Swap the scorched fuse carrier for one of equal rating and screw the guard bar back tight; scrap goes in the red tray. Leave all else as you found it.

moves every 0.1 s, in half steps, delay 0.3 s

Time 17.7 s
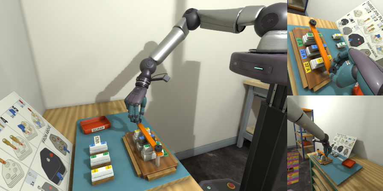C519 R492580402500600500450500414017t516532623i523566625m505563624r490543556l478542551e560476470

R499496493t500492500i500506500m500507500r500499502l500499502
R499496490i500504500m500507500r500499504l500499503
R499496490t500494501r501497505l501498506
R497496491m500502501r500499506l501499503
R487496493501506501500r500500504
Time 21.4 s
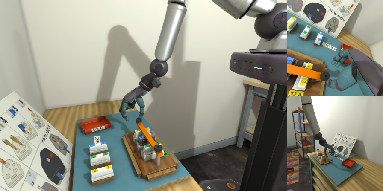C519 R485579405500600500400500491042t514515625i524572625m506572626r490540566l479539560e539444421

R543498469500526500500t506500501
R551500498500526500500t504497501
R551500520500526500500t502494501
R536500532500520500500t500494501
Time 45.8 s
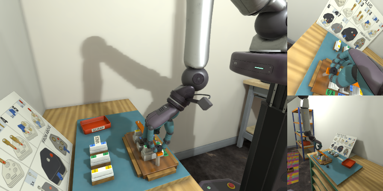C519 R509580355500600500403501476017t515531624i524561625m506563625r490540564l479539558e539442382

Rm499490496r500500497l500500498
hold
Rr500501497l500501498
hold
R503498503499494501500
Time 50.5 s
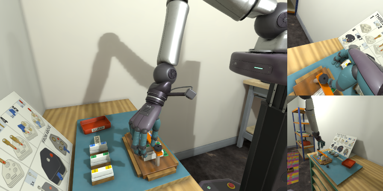C519 R500579351500600500437500423039t512518624i524572626m507572626r490540566l479539560e534449412

R549498522501526501500t506499501
R532500544501526501500t505496501
R512500558500526500500t503493502
R488500556500526500500t499492501
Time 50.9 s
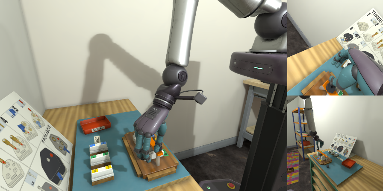C519 R505579346500600499427500432030t513528623i524572626m507572626r490540566l479539560e535445397

R468500551500526500500t496492501
R454500531500526500500t492495500
R449500508500526500500t492500500
R459500481500526500500t494503499
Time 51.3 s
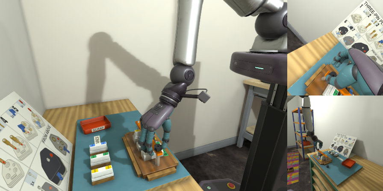C519 R506579354500600500417500444039t521518625i524572626m507572626r490540566l479539560e537442395

R475498463500526500500t497505499
R501498455500526500500t499506499
R523498458500526500500t502506500
R543498475500526500500t506504500
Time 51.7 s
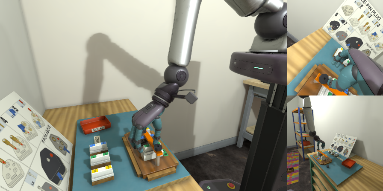C519 R499579355500600500411500455042t512516625i524572626m507572626r490540566l479539560e537443392

R552498499500528500500t508499501
R548500529501528499500t507497501
R536500546501526499500t504493502
R522500543t500493501
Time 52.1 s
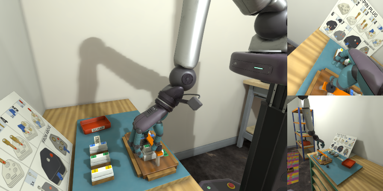C519 R501579349500600499405500468030t512528623i524572626m507572626r490540566l479539560e540442379

R511500528t497493501
R504500516501504501500t494495501
Rt495497500
Rt495499500
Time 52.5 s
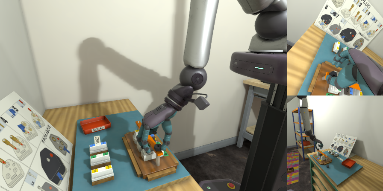C519 R507578354500600500402500480035t521522624i524572626m507572626r490540566l479539560e542440375

Rt497501500
Rt500503500
hold
hold
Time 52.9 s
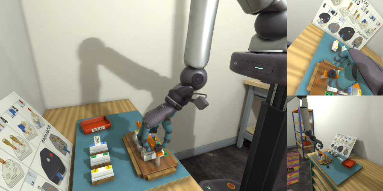C519 R507579355500600500402500482039t514518625i524572626m507572626r490540566l479539560e542440375

R501498504t501503500
Rt501503499
hold
Rt501503499
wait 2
R490498515
R477498528
R461498526t500504499
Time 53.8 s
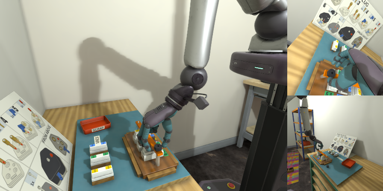C519 R507579355500600500402500481037t515520624i524572626m507572626r490540566l479539560e542440375

R452496514
R455498488t499506499
R465496464t500506500
R491498450t501505500
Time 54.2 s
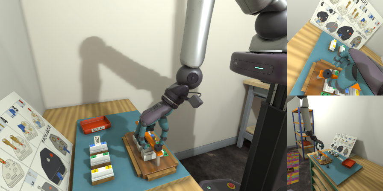C519 R503579358500600500402500481038t515519624i524572626m507572626r490540566l479539560e541441378

R515498449t502503500
R540498467t502499500
R551498492t501496501
R548498520t501494501
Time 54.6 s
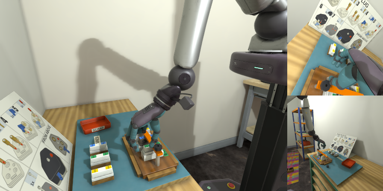C519 R498578353500600500402500481032t514526624i524572626m507572626r490540566l479539560e542441375

R538500539t499492501
R524500538t497492501
Rt494493501
Rt492496500
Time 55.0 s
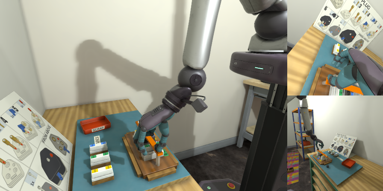C519 R505578351499600500402499481031t519526624i524572626m507572626r490540566l479539560e544441371

R501500507
Rt496501500
Rt501503500
R503498503499502499500
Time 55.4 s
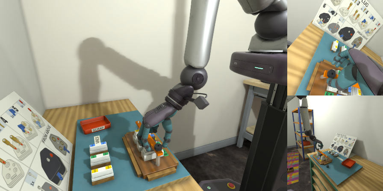C519 R507578355500600500402500482039t514518625i524572626m507572626r490540566l479539560e543440374

R510500504500516500500
R518502504500534500500t502503500i500499500m500498500
R520502503500560500500t502507499i500496499m500496499r500501499l500500499
R514502503500578500500t501502500i500498500m500499500r500501500l501500500e559506383
R507500501500570500500l500500501e559508392
